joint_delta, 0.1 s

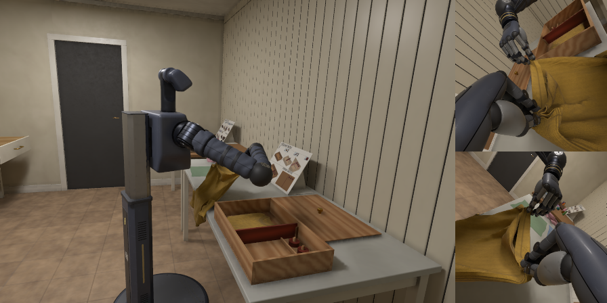R joints 52 55 -60 119 98 -48 -38, 431 -72 189, 8 33 -94, 8 94 33, 0, tips 12 43 124, 21 46 124, 1 51 127, -12 47 122, -28 49 109. L joints 68 67 -80 117 119 -41 -56, 431 133 188, 8 -32 -94, -8 94 -33, 0, tips 14 -38 125, 21 -50 126, 3 -47 125, -12 -47 122, -28 -49 109. Torso joints 721. Base. Camera -450 -1250 605, 55 81 -21, 83 -56 4

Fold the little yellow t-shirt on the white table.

R487483494464479518484501t508535480i497481490m504486492r500500500l500501500 L476481500465491528476500t507461479i498523489m502510494r500500500l500499500 B500500500
